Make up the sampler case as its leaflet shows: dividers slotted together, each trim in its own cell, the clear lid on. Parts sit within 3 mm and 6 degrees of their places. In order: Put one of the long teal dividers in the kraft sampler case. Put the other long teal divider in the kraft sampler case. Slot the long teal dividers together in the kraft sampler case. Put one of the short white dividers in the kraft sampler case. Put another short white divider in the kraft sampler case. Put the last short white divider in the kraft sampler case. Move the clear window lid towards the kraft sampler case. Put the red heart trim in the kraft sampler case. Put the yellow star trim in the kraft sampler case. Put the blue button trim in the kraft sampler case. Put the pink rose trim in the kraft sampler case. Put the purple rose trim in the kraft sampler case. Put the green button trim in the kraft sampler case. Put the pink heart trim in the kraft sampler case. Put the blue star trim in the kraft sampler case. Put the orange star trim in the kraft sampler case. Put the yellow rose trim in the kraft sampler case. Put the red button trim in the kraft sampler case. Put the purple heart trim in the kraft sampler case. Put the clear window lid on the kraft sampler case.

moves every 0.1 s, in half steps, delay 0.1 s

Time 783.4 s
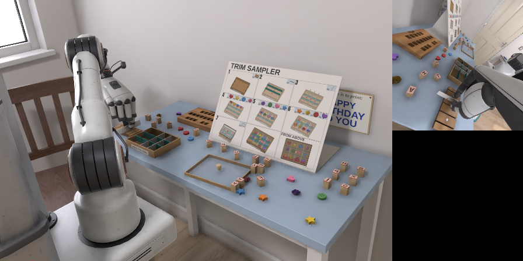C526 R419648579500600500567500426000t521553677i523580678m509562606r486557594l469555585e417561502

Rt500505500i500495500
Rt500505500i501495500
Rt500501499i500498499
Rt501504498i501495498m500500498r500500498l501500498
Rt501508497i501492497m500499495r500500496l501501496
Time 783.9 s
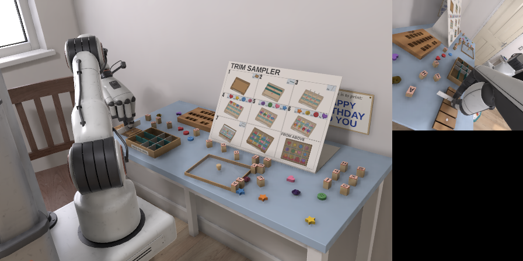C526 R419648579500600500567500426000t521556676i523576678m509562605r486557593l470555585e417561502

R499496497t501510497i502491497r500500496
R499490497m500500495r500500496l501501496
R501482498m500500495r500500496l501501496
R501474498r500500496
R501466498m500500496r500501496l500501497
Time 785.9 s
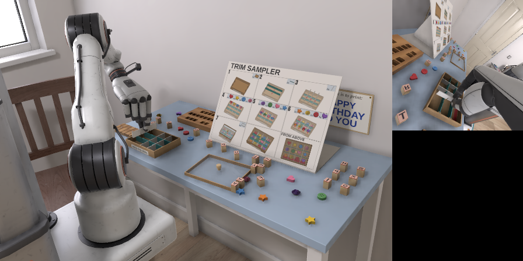C526 R439642555504599487566487426000t522557676i524576678m509564589r486560580l469559573e426544490

hold
hold
R501504498502502501500
R504508497503504504500
R504510497502502505500
R504508497503502504500
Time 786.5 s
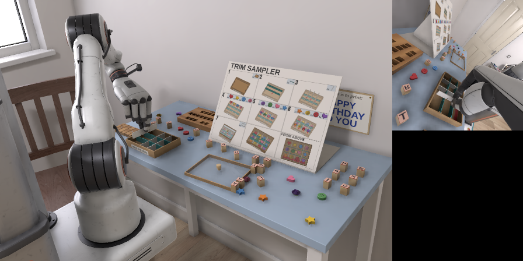C526 R440643555502599487565489425000t522557676i524576678m509564589r486560580l469559573e427545490

R501506498
R501504498
R499504497
R501502498
R503502499
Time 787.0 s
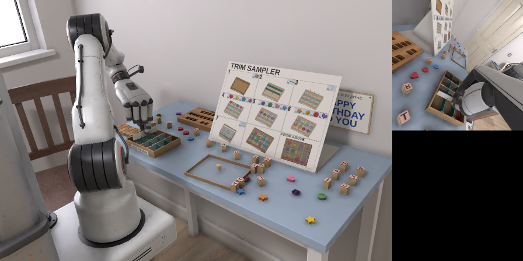C526 R440645555501599488564490424000t522557676i524576678m509564589r486560580l469559573e427545490

R501502498504500497500
R499504497507500495500
R498504495507500495500
R498506495505498494500t502508497
R500508496
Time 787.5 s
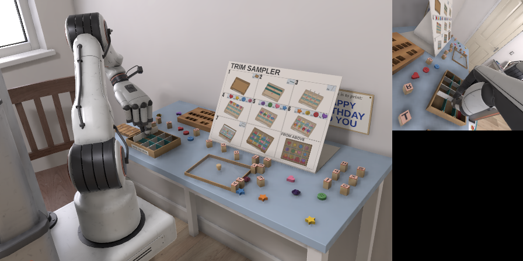C526 R440647555506600493564491424000t522557676i524576678m509564589r486560580l469559573e426544489

R500508496
R501506498
R497502501
R498500499
R502502496500502500500
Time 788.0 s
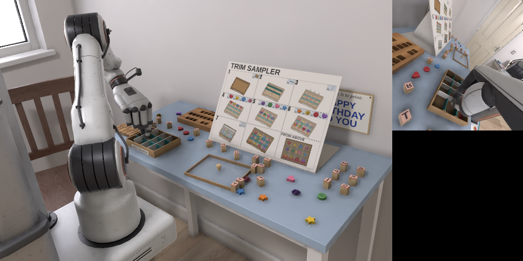C526 R440649555506600493564491424000t522557676i524576678m509564589r486560580l469559573e425544489

hold
R501502498
R499506497
R499508497
R501510498
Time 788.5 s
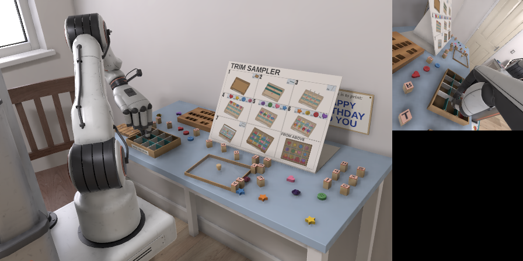C526 R440650555506600493564490423000t522557676i524576678m509564589r486560580l469559573e425545490

R501508498
R501504498
R501498498
hold
hold
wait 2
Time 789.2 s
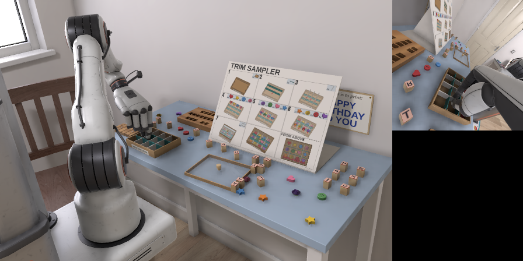C526 R440651555506600493564490423000t522557676i524576678m509564589r486560580l469559573e425545490

hold
Rt501506498i500494498
Rt500502499i500498499
Rt500499500i500501500
Rt500499500i500501500
Rt500498500i500502500
Rt500498500i500503500
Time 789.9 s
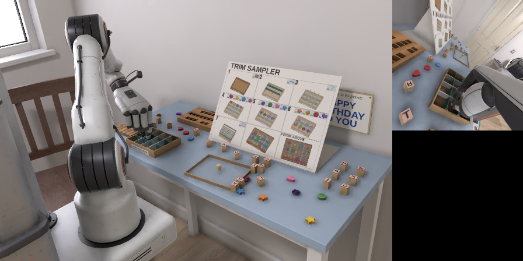C526 R440651555506600493564490424000t522555676i524577678m509564589r486560580l469559573e425545490

Rt500495500i499506500m500499502r500499502l500499502
Ri499506500m500500503r500498506l500500504
Rm500498510r500499505l500498504
Rt500498501m500499506r500498509l502496505
Rm500499510l501497505
